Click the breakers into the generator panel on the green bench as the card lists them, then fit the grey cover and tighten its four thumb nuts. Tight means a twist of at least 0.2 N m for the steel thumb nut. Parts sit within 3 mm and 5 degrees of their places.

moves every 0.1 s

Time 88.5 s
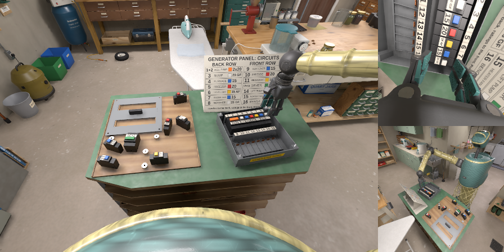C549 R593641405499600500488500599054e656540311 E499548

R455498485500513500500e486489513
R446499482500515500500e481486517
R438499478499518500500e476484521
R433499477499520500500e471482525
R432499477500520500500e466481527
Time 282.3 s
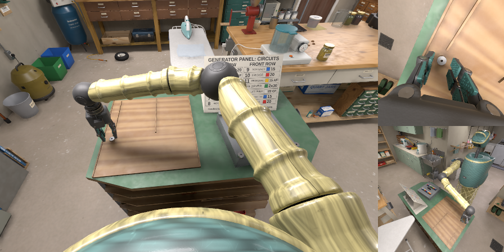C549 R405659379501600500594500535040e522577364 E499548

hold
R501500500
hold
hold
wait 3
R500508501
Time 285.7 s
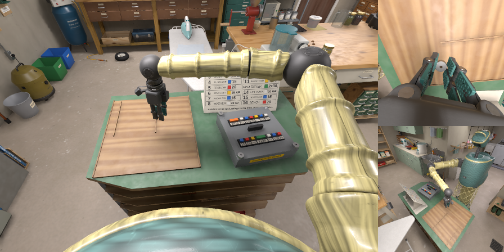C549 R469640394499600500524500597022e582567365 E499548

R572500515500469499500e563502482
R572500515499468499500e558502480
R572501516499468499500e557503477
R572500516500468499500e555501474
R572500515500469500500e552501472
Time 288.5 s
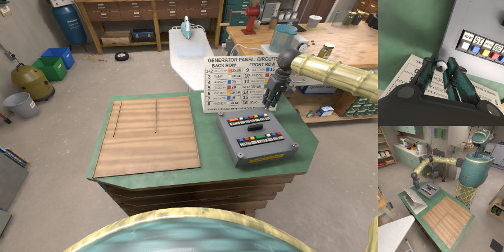C549 R602648424499600500402500478022e658575317 E499548

hold
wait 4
R497501499
R496503499
R497504500
R499504500
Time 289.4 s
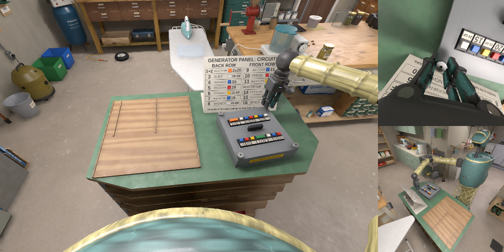C549 R601650423500600500402500478022e657575318 E499548

R500504500
R500503500
R499503500
R499503500500500499500
R499502499
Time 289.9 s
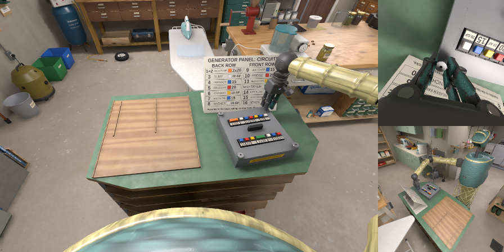C549 R601652424500600500402500478022e657576318 E499548

hold
hold
R499500500
R499501500
R499502499
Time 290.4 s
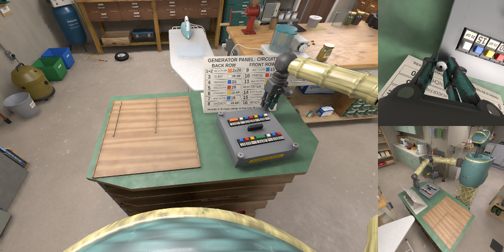C549 R601652424500600500402500478022e657576318 E499548

R499503499500504500500
R499503499500521500500e500502500
R499503499500540500500
R499503499500548500500e500503501
R499503499500550500500
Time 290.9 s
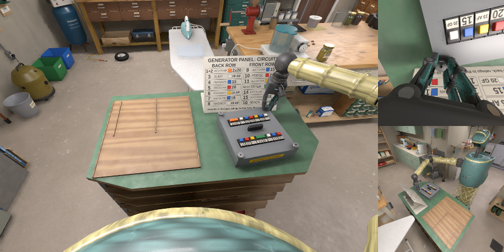C549 R601653424500600500407500537022e657577318 E499548

R499503499500550501500e500500500
R499503499500550500500
R499503499500550500500e501503499
R499503499500550501500
R500503499500550501500e500500500
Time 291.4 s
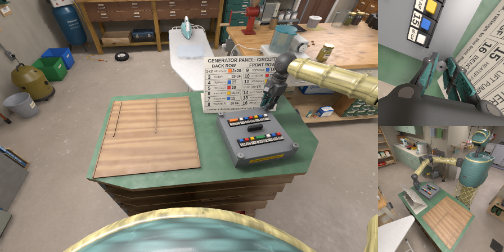C549 R601653424500600500476500597022e657576318 E499548

R500503499500550501500e501502499
R499503499500550500500
R499503499500550500500e500500500
R499503499500551501500
R500503499500551501500e501502499
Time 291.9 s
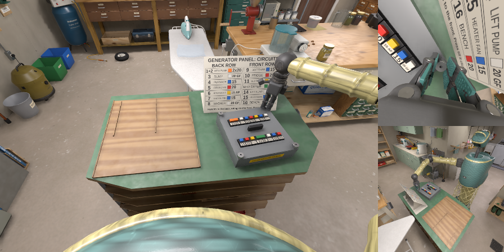C549 R601652424500600500558500581022e657575318 E499548

R500503499500550500500
R499503499500550500500e500501500
R499503499500550501500
R499503499500550501500e501503499
R499503499500550500500
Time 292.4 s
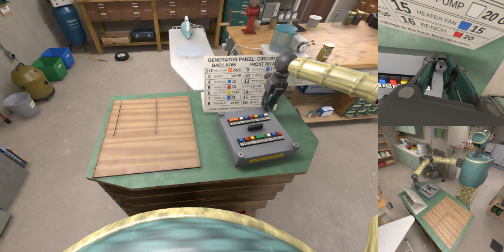C549 R601652424500600500600500490022e657575318 E499548

R499503499499550501500e500501500
R499503499500550501500
R499503499500550500500e501503499
R499503499500550501500
R499503499500550501500
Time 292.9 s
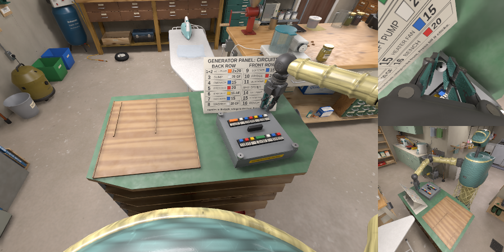C549 R601653424500600500550500413022e657576318 E499548

R499503499500550500500e500501500
R499503499500550501500
R499502499500550501500e501503499
R499502499500550500500
R499502499500550500500
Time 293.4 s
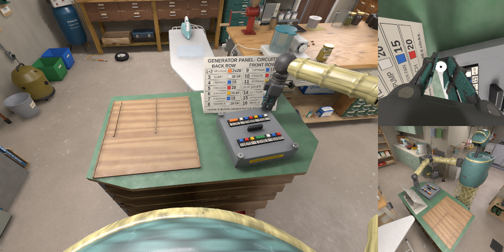C549 R601653424500600500459500409022e657575318 E499548

R499502499500537500500e500501500
R499502499500517500500
hold
hold
R499499500
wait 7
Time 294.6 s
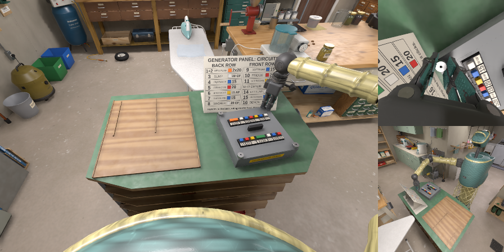C549 R601652424501600500438500421022e657574318 E499548

R499500499500479500510
R499502499500458500500e500501500
R499502499500451500500
R500500500500451500500e501503499
R500498501500450500500
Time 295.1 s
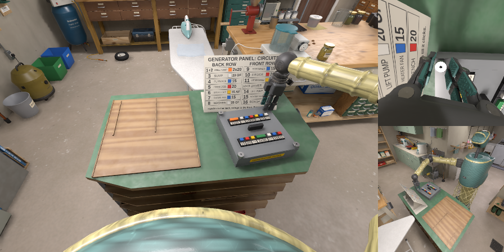C549 R601652423500600500503500400032e657574318 E499548

R499499500500450500500e500500500
R499499499500451500500
R500499499500451500500e501502499
R499499500500451499500
R499500500500451499500e499501501
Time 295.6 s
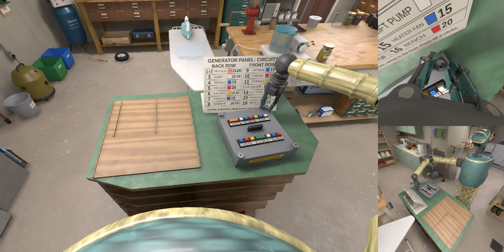C549 R601654423500600500583500445032e657575318 E499548

R499499500500450500500
R500499499500450500500e501503499
R500499499500451500500
R499501499500451500500e500500500
R498499501500450500500e500502500
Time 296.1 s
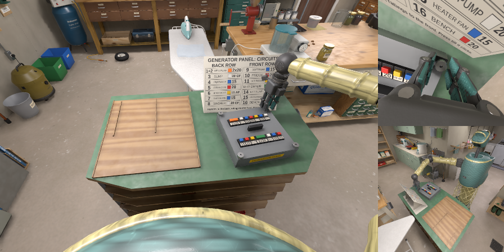C549 R601653423500600500593500536032e657575318 E499548

R499499500500450499500
R499499500501451499500e500499500
R499500499500451500500
R500499500500450500500e500501500
R499499500500450500500
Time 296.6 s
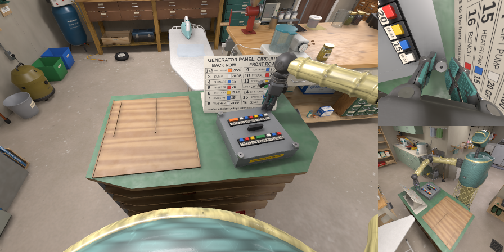C549 R601652424500600500525500597032e657575318 E499548

R499500499500451500500e501503499
R499499500500451500500
R500500500500451500500e500500500
R499500500500450500500e500502500
R499499499500450500500
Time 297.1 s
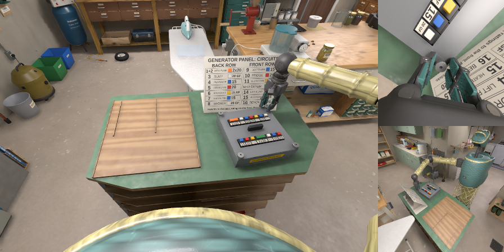C549 R601653424500600500435500576032e657576318 E499548

R499499499501451500500e501501499
R499499500501451500500
R500500500500451500500e500501500
R500499500500451499500
R499499500500463499500e500501500
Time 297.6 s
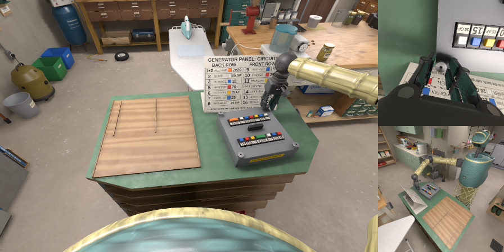C549 R601652423500600500400500492032e657575318 E499548

R499499500500484500479
R499500499500510500500
R500500500500534500500e500499500
R499500499500546500500
R499500499500549500500e501502499
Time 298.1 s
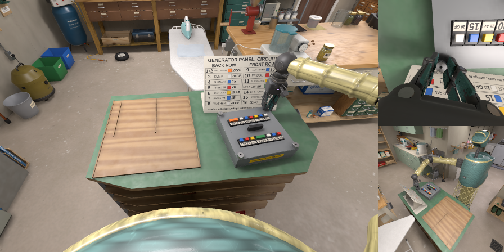C549 R601653424500600500402500520022e657575318 E499548

R499500500500550500500
R499500499500550500500e500500500
R499500499500550500500
R500500499500550500500e501502499
R500500499500550500500
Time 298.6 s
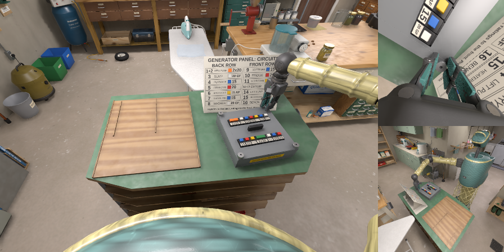C549 R601653423500600500460500592022e657576318 E499548

R500500499500549500500
R499500499500549500500e500500500
R499500499500550500500
R500499499500550500500e501502499
R500499499500549500500
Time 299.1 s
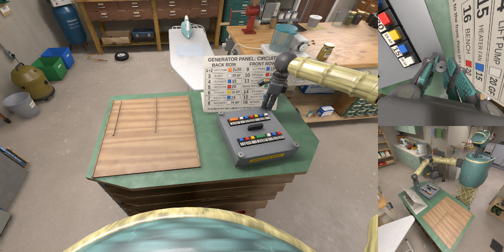C549 R601652424500600500543500590022e657575318 E499548

R500499499500550500500e500500500
R499499499500550500500
R499499499500550500500
R499499499500549500500e501501499
R499499499500549500500
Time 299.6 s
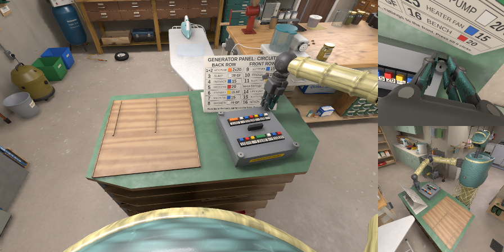C549 R601653424500600500600500508022e657575318 E499548

R499499499500549500500e500500500
R499499499500550500500
R499499499500550500500
R499499499500549500500e501502499
R499499499500549500500
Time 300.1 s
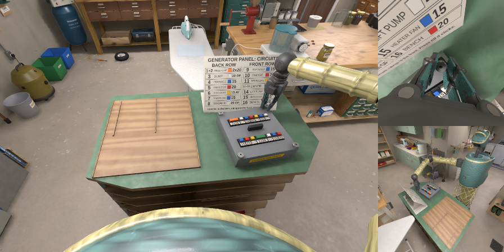C549 R601653424500600500564500423022e657575318 E499548

R499499499500550500500e500501500
R499499499500550500500
R499499499500549500500
R499499499500549500500e501502499
R499499499500550500500
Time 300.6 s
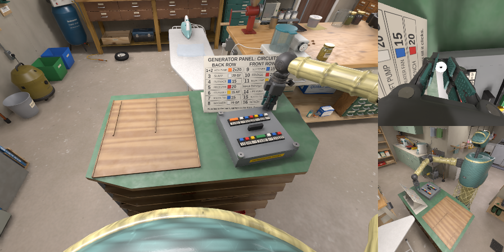C549 R601653424500600500475500403022e657574318 E499548

R499499499500544500500
R499499499500524500500
R499499499500507500500
hold
hold
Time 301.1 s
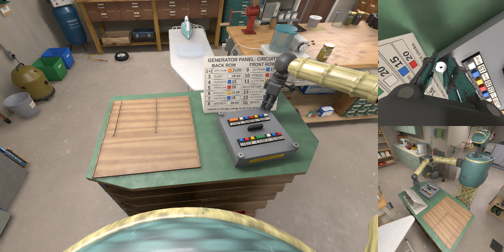C549 R601653423500600500438500422022e657574318 E499548

R499499499500478500510e501505499
R499499499500457500500
R499500500500450500500e500502500
R499499500500450500500
R500500500500451500500e500500500
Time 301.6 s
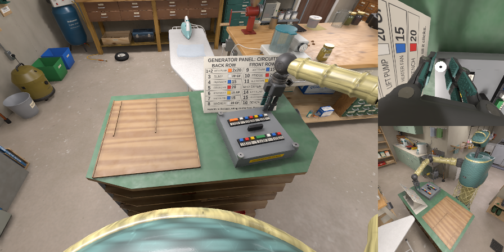C549 R601653423500600500504500400032e657575318 E499548

R500499500500451500500
R499500499500450500500
R499499500501450500500e501503499
R499499500501451500500
R500500500500451499500e500503500
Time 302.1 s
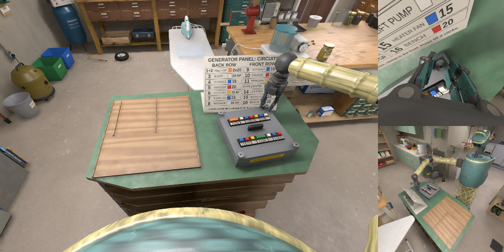C549 R601653423500600500583500445032e657574318 E499548

R499500500500450499500
R499500499500450500500e501502499
R499498500500451500500
R500500499500451500500e500500500
R499500500500451500500e500502500
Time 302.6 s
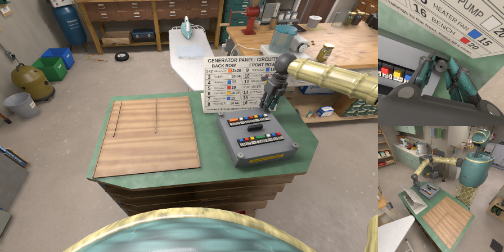C549 R601653424500600500593500536032e657575318 E499548

R499499500500450499500
R499498500500450499500e500502500
R499499499500451500500
R500500500500451500500
R499499500500450500500e500500500
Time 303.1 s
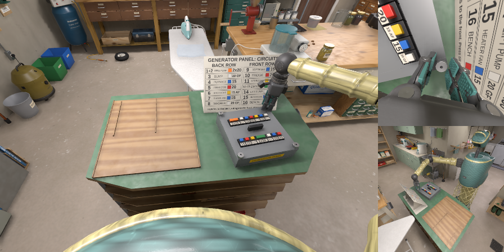C549 R601653424500600500525500597032e657575318 E499548

R499499500500450500500
R499500499500451500500e501503499
R499499500501451500500
R500500500500451500500e500500500
R500500500500450500500
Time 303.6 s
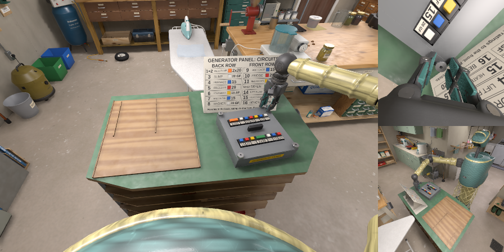C549 R601653424500600500436500576032e657576318 E499548

R499500500500450500500e500500500
R499499499500451500500e501503499
R499499499500451500500
R499500500500451500500e500501500
R499499500501464500500
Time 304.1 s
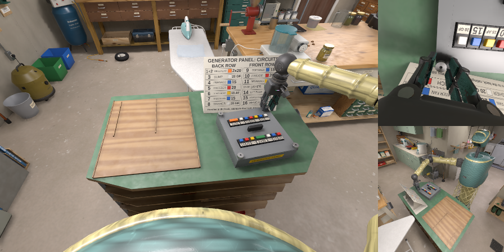C549 R601653424500600500400500492032e657577318 E499548

R499499500500484500479
R500499500500509500500
R499500499500534500500e500499500
R499500499500547500500e501501499
R499500499500550500500
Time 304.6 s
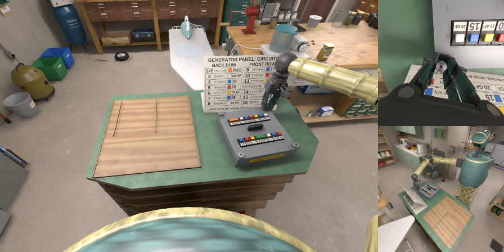C549 R601653424500600500402500520022e657576318 E499548

R499500499500550500500e500500500
R499500499499550500500
R499500499499550500500e500501500
R499500499500549500500
R499500499500549500500e500500500
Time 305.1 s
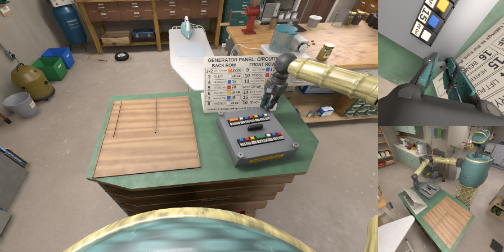C549 R601653424500600500460500592022e657576318 E499548

R499500499500550500500
R499500499500550500500e501502499
R499500499500549501500
R499500499500549501500e500499500
R499500499500550500500
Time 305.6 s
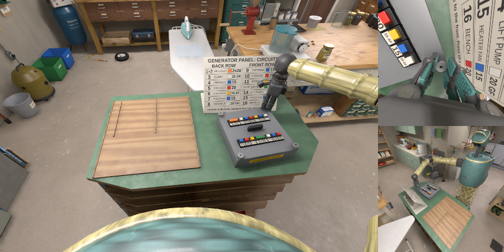C549 R601653424500600500551500586022e657576318 E499548

R499500499500550500500e500501500
R499500499500550500500
R499500499500550500500
R499500499500550501500e501501499
R499500499500549501500
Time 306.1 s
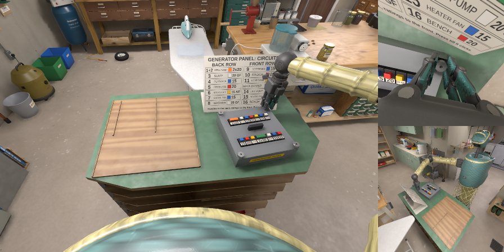C549 R601652424500600500600500507022e657574318 E499548

R499499499500549501500e501502499
R499499499500550501500
R499499499500550501500e501502499
R499499499500549501500
R499499499500549501500e500499500
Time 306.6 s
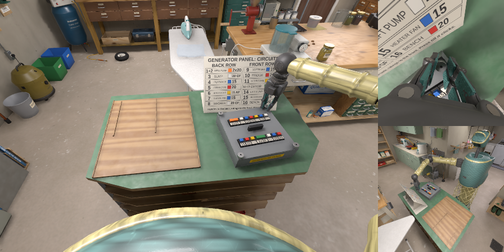C549 R601653423501600500564499424022e657575318 E499548

R499499499500550501500
R499499499500550501500e501502499
R499499499500550501500
R499499499500550500500e500500500
R499499499500549500500
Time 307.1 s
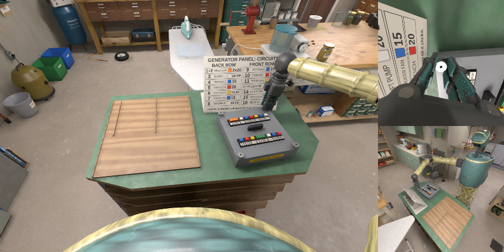C549 R601652424500600500474500403022e656574319 E499548

R499499499500543500500e501502499
R499499499500524500500
R499499499500507500500
hold
hold
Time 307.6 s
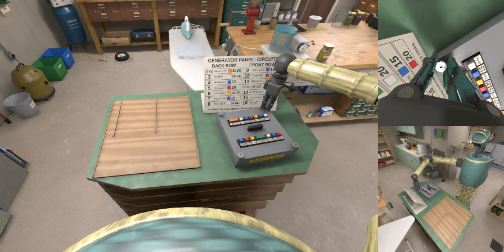C549 R601653424500600500438500421022e657575318 E499548

R499499499500479500510
R499499499500457500500e500500500
R499499500501450500500
R500500500500450500500e500501500
R500499500500450500500
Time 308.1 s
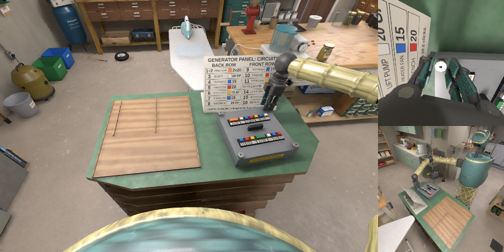C549 R601653424500600500504500400032e657574318 E499548

R499500500500450500500e500502500
R499499500500451500500
R500500499500451499500e501502499
R500499500501450499500
R499500499500450500500e500500500
